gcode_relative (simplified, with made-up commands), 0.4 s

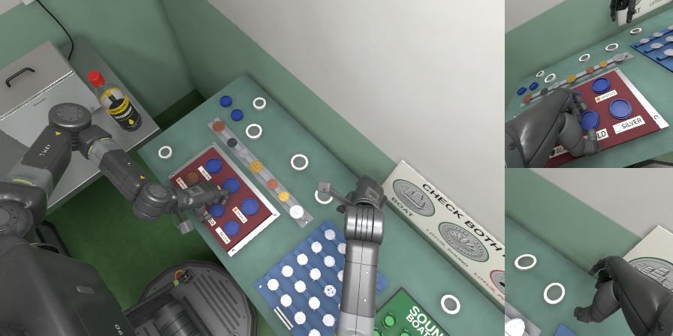R 645 -113 82, -4 24 -97, 99 16 0, 48, tips 15 4 124, 15 90 124, 6 43 74, -10 40 66, -21 39 59. L 364 111 12, 2 -25 -97, -100 -7 0, 24, tips 16 -20 107, 17 -73 108, 6 -44 67, -10 -41 60, -22 -40 55. Base. Camera 337 -203 911, 19 35 -92, 76 -64 -9

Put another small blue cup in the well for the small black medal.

T2 G91 G1 X28.4 Y25.8 Z29.3 A0.0 B0.1 C3.5 S36.0
T2 M100 (thumb) -1.0 6.9 4.9
T2 M100 (index) -1.0 -7.9 5.1
T2 M100 (middle) 0.0 0.0 5.1
T2 M100 (ring) 0.3 0.9 5.0
T2 M100 (little) -0.4 -0.5 1.6
